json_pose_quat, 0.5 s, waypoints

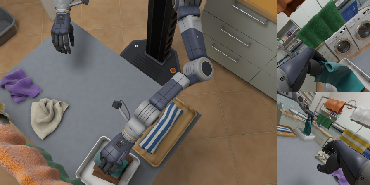R 492 -102 192, 35 37 -86, 74 46 50, 50, tips 15 14 124, 21 79 126, 4 80 126, -12 80 121, -27 82 110. L 762 345 221, 44 -4 -90, -89 9 -44, 1, tips 14 -43 123, 22 -55 127, 4 -63 126, -12 -72 121, -27 -77 109. Base. Camera 766 494 1099, -30 -23 -93, -61 79 0
{"right": {"position": [0.492, -0.102, 0.192], "rotation": [0.069, 0.452, 0.852, 0.256], "gripper": 0.050, "thumb": [0.015, 0.014, 0.124], "index": [0.021, 0.079, 0.126], "middle": [0.004, 0.080, 0.126], "ring": [-0.012, 0.080, 0.121], "little": [-0.027, 0.082, 0.110]}, "left": {"position": [0.762, 0.345, 0.221], "rotation": [0.153, -0.654, 0.722, -0.167], "gripper": 0.001, "thumb": [0.014, -0.043, 0.123], "index": [0.022, -0.055, 0.127], "middle": [0.004, -0.063, 0.126], "ring": [-0.012, -0.072, 0.121], "little": [-0.027, -0.077, 0.109]}, "base": [0.000, 0.000, 0.000]}

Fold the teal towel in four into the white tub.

{"right": {"middle": [0.004, 0.079, 0.126]}, "left": {"position": [0.799, 0.348, 0.184], "rotation": [0.182, -0.666, 0.698, -0.191], "gripper": 0.000, "thumb": [0.020, -0.073, 0.106], "index": [0.019, -0.031, 0.116], "middle": [0.004, -0.062, 0.125], "ring": [-0.012, -0.071, 0.122]}}
